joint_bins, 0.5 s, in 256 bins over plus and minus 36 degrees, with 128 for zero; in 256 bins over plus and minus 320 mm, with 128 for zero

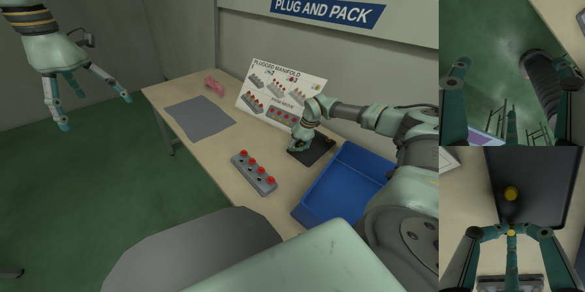R joints 81 73 -101 83 -115 83 6, 441 -541 34, 0 0 -100, -94 33 0, 9, tips 0 -14 145, 10 6 145, -11 6 145. L joints 121 28 -99 81 -107 124 -79, 520 154 385, 0 0 -100, 0 -100 0, 142, tips 0 82 147, 71 -41 147, -71 -41 147. Torso joints 390. Base. Head -20 48. Camera 100 -29 602, 63 -23 -75, -34 -94 0

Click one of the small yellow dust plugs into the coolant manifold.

158 131 135 166 108 175 143 0 128 128 128 128 128 128 128 128 128 128 128 128 128 128 128 128 255 128 128 128 128 128 128 128 128 128 128 128 128 128 128 128
